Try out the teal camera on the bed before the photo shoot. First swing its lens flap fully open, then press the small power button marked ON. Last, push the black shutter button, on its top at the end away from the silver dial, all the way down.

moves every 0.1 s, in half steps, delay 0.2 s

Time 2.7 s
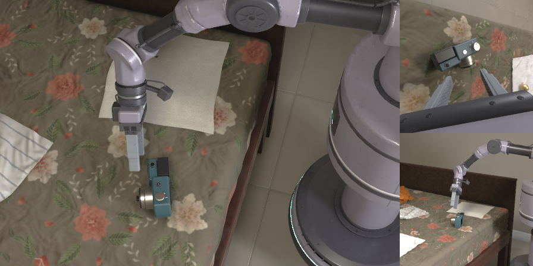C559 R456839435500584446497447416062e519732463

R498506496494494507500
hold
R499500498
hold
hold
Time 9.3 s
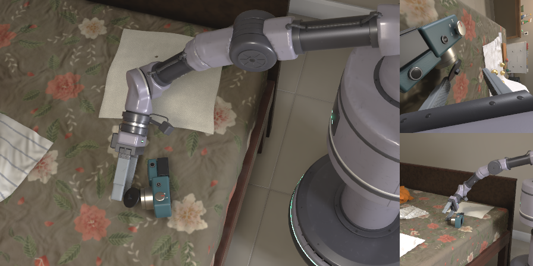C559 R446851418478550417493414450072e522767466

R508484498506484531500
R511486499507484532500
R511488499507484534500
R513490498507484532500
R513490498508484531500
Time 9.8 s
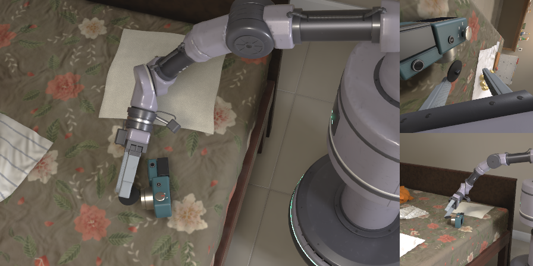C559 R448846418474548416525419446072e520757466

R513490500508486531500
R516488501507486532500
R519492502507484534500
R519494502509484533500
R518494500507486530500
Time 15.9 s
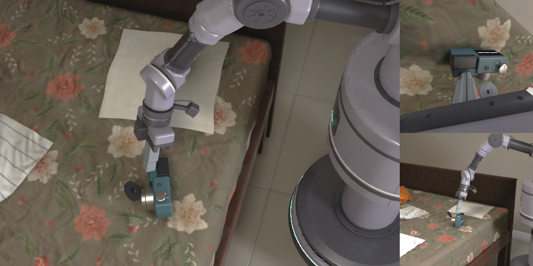C559 R462849436483594470540479411000e521721455

R500490500
R500466500501500502540
R504430500502500504540
R512404501500500504540
R519398502500502504540
R523406502500502504540
R522430500499500503540
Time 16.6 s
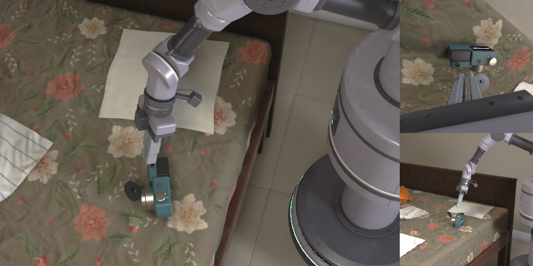C559 R463835436480594471540481411019e526708455

R516456501500498500540
R507480501500498500531
R502494499500500500500
hold
hold
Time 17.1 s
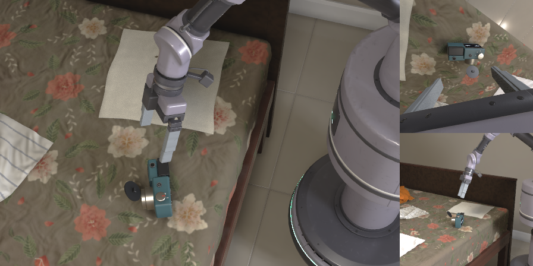C559 R468819437477593471541482410110e535694455

hold
hold
hold
hold
hold
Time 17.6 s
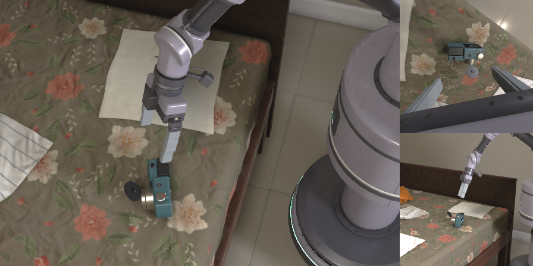C559 R468819437477593471540482410110e535694455

hold
hold
hold
hold
hold
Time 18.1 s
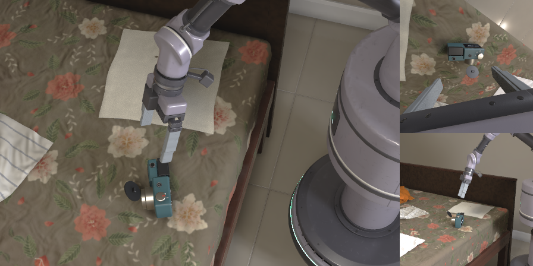C559 R468819437477593471540482410110e535694455

done
